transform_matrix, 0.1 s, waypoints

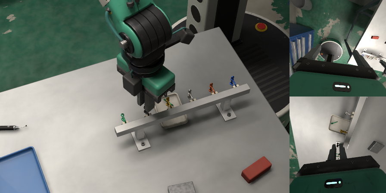R 388 -558 80, 0 0 -100, 96 29 0, 12. L 574 -73 321, 0 0 -100, 0 -100 0, 110. Camera 884 -813 887, -52 26 -82, 47 88 -1
right matrix: -0.290 0.957 0.000 0.388 0.957 0.290 -0.003 -0.558 -0.003 -0.001 -1.000 0.080; gripper: 0.012
left matrix: 1.000 0.001 -0.002 0.574 0.001 -1.000 0.002 -0.073 -0.002 -0.002 -1.000 0.321; gripper: 0.110

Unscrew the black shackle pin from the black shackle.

right matrix: 0.186 0.983 0.006 0.387 0.983 -0.186 0.001 -0.559 0.002 0.005 -1.000 0.080
left matrix: 1.000 0.001 -0.001 0.574 0.001 -1.000 0.001 -0.073 -0.001 -0.001 -1.000 0.321
